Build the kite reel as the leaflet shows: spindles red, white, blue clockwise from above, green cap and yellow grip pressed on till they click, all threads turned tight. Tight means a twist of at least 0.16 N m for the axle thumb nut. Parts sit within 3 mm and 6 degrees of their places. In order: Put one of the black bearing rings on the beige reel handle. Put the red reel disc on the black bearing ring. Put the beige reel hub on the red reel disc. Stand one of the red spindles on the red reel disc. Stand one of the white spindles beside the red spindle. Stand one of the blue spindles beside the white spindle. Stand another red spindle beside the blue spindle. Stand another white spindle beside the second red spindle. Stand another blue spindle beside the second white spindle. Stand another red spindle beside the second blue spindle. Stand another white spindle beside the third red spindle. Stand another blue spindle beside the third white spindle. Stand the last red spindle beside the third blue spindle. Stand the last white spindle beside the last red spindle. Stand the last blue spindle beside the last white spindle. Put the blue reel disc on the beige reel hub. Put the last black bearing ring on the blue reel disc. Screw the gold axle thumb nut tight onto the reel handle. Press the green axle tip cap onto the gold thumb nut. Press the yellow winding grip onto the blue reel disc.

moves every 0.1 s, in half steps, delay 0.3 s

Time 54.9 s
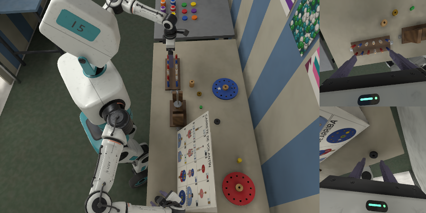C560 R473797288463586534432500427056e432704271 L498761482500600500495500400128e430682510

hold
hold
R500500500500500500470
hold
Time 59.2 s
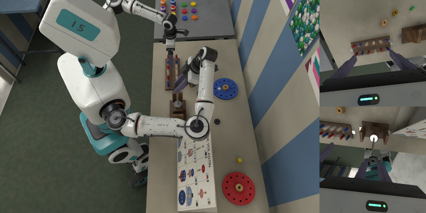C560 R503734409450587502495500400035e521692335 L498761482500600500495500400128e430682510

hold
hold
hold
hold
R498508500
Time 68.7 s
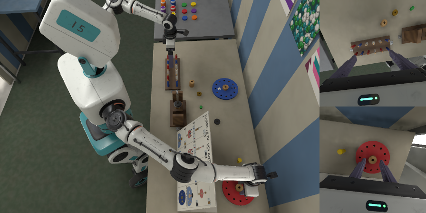C560 R576793299500600500495500400054e507698301 L498761482500600500495500400128e429682510

R500518500
R500508498500502498500 L500500500
hold
R500500500
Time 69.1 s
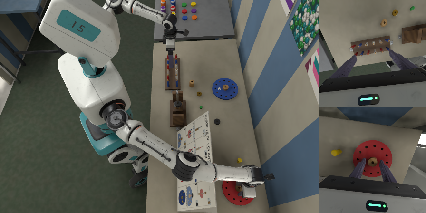C560 R576801299500600500495500400054e508702302 L498761482500600500495500400128e430682510

R500500500500500500470
hold
hold
hold
hold
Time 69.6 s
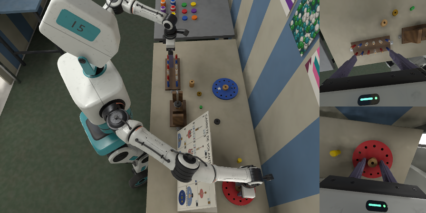C560 R576801299500600500495500400054e508702302 L498761482500600500495500400128e430682510

hold
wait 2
R500486500
R500468500e489494482
R500438500e479492473 Le500494498
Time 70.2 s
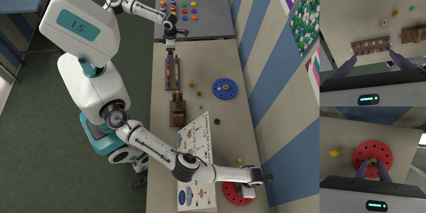C560 R576801299500600500495500400035e508702302 L498761482500600500495500400128e430682510

R498412500
R498396502502496500500
R496392504500492502500
R492390510500492502500
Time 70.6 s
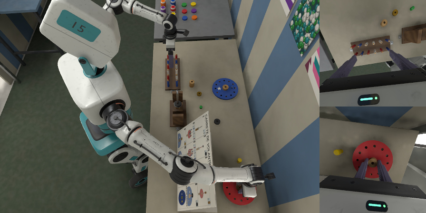C560 R576792299501600499495499400035e504700297 L498761482500600500495500400128e430681509

R489390517500490502500
R483394523500490502500
R479396531500490500500
R474400539500492500500
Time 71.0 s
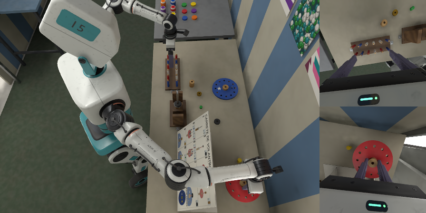C560 R575768301501600500500500400035e500696293 L498761482499600500495500400128e430681509

R468404545500492502500
R462410556500490502500e498476502
R459416564500490502500e498472504
R455422568500490502500
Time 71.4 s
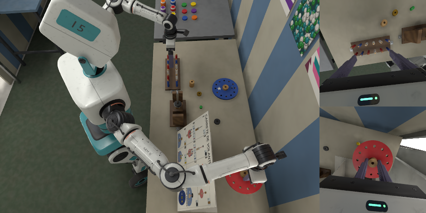C560 R570745308501600500506500400035e498693291 L498761482500600500495500400128e430681509

R451430574500490502500
R448440580500490502500
R444448585502490502500
R442454587502490502500e505464516
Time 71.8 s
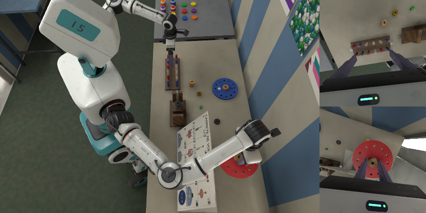C560 R561727322501600500514499401035e498688292 L498761482499600500495500400128e430681509

R440462591502490502500e505462518
R440468593500490502500e509464524
R438476595500490504500e513466529
R436484595502490504500e513466531
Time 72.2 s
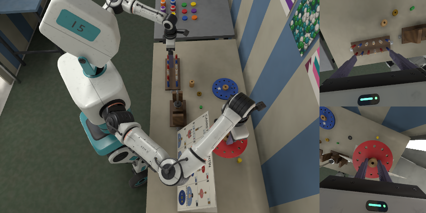C560 R549716339501600500521499402035e498681295 L498761482499600500495500400128e430681509

R436490597502490502500e514466533
R436496597502490502500e514464539
R436504597502490502500e514466543
R436510597502492502500e514466549
